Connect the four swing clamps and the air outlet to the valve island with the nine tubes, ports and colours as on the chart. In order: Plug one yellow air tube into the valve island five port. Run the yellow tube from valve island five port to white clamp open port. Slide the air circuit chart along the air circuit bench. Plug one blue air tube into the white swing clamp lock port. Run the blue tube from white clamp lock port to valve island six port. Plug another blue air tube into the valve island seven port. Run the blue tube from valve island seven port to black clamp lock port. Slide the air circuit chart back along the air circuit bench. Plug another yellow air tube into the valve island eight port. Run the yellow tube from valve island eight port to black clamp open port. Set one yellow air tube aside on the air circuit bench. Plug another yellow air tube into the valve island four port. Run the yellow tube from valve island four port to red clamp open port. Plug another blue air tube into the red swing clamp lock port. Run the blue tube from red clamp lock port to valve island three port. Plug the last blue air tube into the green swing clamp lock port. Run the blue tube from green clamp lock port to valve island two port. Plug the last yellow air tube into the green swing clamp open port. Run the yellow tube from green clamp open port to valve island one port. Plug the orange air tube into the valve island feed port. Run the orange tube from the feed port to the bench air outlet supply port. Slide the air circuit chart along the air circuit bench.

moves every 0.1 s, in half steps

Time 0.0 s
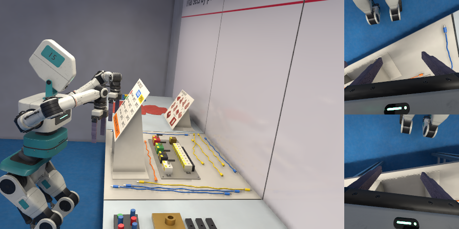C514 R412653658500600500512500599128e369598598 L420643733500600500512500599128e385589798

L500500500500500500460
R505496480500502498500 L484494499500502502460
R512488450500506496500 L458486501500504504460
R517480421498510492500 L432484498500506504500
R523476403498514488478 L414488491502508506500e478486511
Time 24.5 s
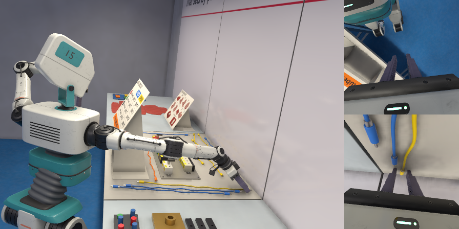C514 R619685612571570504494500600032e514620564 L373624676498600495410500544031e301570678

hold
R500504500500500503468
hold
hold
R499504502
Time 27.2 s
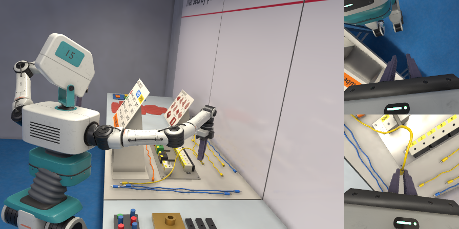C514 R554657635494600504550500586012e514609575 L373624676498600495410500544031e301570678

R463472566516524524500
R471468570517524523500
R478468571518524521500
R481466574518524521500
R481464574520524520500
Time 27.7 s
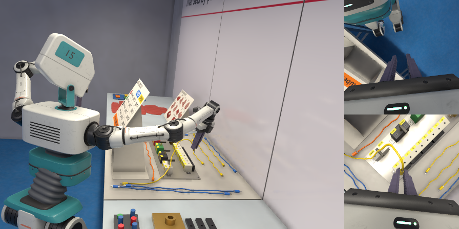C514 R546649654475594523569501573012e513606587 L373624676498600495410500544031e301570678

R481464574521524518500
R482464572522524517500
R483472571522524517500e499500502
R484498563525524517500
R484528552525524517500
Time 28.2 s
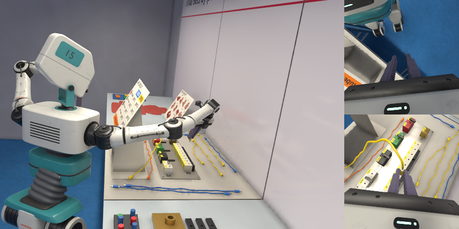C514 R542641672469584545582500558012e513607589 L373624676498600495410500544031e301570678

R484558536524520515500
R485576524521516513500
R489576512515512508500
R493566505509508502500
R497556500
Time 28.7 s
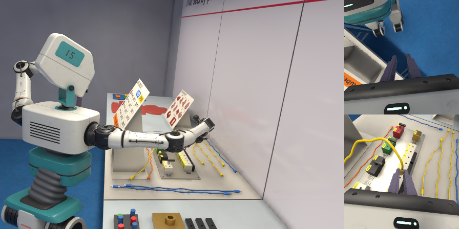C514 R538660680469571564590500543012e515617577 L373624676498600495410500544031e301570678

R498548499
R498530499
hold
hold
hold
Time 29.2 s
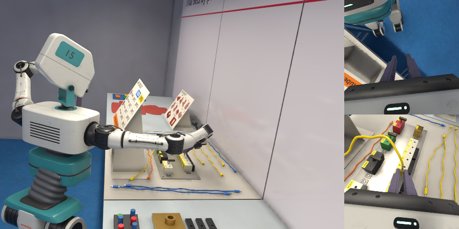C514 R538666680470571564590500543012e515619576 L373624676498600495410500544031e301570678

hold
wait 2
R502502501
R502506504
R500510503
R500510500
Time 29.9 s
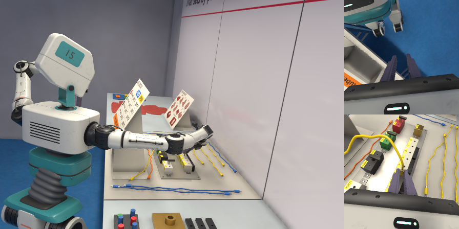C514 R538668680469571564590500543012e515619576 L373624676498600495410500544031e301570678

R500510500
R500510500
R500510500
hold
hold
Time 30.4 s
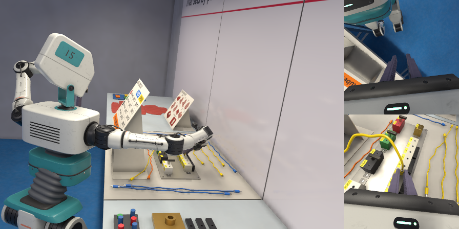C514 R538669680469570564590500543012e515620576 L373624676498600495410500544031e301570678

R500518500
R500528500
R501534498
R501540498
R503540497
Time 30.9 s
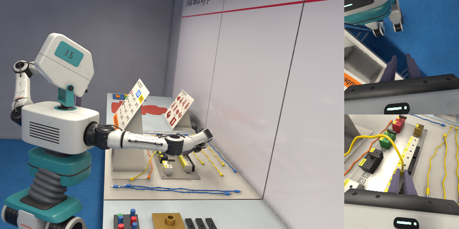C514 R538671681469568566590499543012e515621576 L373624676498600495410500544031e301570678

R501532498
R501526498
R501520498
R501518498
hold
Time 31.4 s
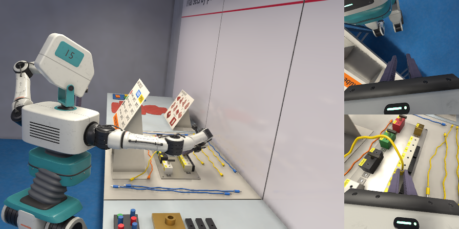C514 R538671681469569565590500543012e515621576 L373624676498600495410500544031e301570678

hold
R501508498
R501500498
R501498498
R501498498500500500510
R501498498500500500509
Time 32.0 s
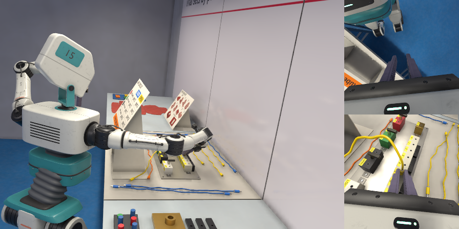C514 R538671681469570564590500543012e515621576 L373624676498600495410500544031e301570678

hold
hold
R501498498
R506482487
R514462472
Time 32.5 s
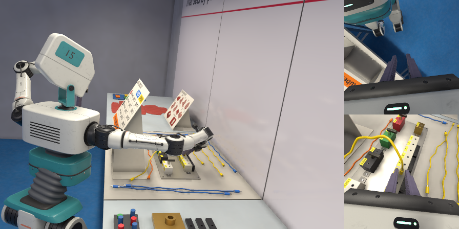C514 R539669679469571564590500543021e515620576 L374624676498600495410500544031e301570678

R520446459
R522442448
R517440432502494501500
R505450416503488503500
R481476406506478505500
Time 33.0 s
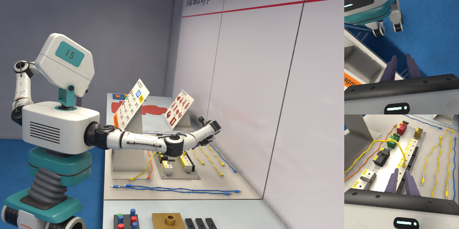C514 R543654663466570563588500547021e514618566 L373624676498600495410500544031e301570678

R457504401508468507506
R444518400508464507500
R440522402509464508500
R436522404509464508500
R433522407506462508510e484510457 Le498500499
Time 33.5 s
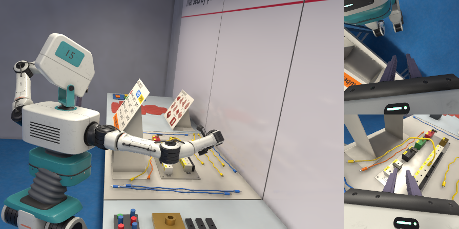C514 R529658636445562555570499571027e509620550 L373624676498600495410500544031e301570678

R429522417505460510500
R425520431503460508500
R417520443502460507500
R412516455502460504500
R409514470502460504500
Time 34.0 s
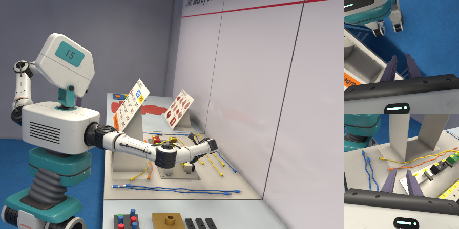C514 R507662618425557534540499591033e506621542 L373624676498600495410500544031e301570678

R407514482500462503500
R403512492499462502500
R402512496499460502500
R409516495499460502500
R419522492500462503500
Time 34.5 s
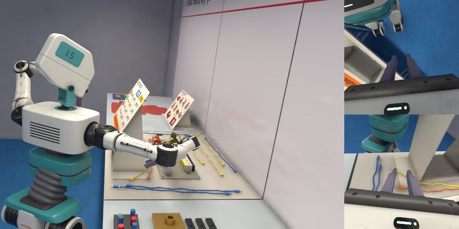C514 R482666615417556504505500600033e507621545 L373624676498600495410500544031e301570678

R434530487500464503500
R446536482500464503500
R463536481499470504500
R478530483499476504500
R491516489
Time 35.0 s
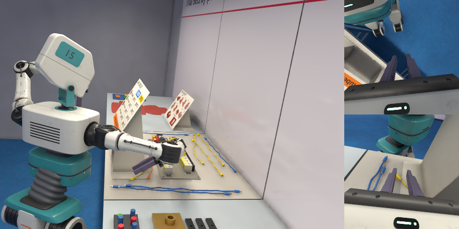C514 R469675611418553478475500597033e511621554 L373624676498600495410500544031e301570678

hold
R500500500
hold
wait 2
R502500501
hold
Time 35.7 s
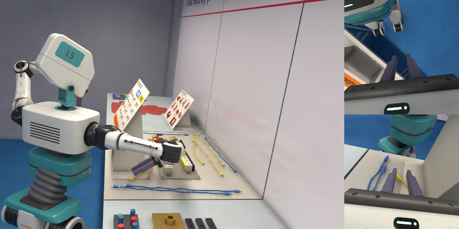C514 R468675611418553477474500596033e511621554 L373624676498600495410500544031e301570678

R500500503
R499500502500498500500
R500500500
hold
R498506499500496500500
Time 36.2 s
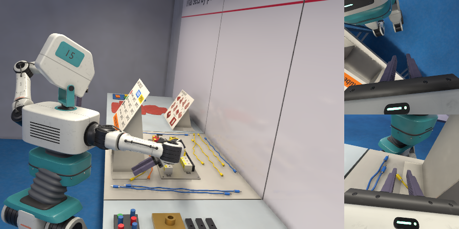C514 R469675611418553477473500596033e511621555 L373624676498600495410500544031e301570678

R494514495500488500500
R491520492500482500500
R489522491500480500500
R492526493500482500500
R495528496500488500500
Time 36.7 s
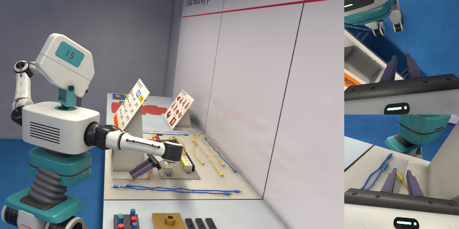C514 R466681609423553465459500591033e513623562 L373624676498600495410500544031e301570678

R497524497
R498514499
R500508500
hold
R503508500500500497468
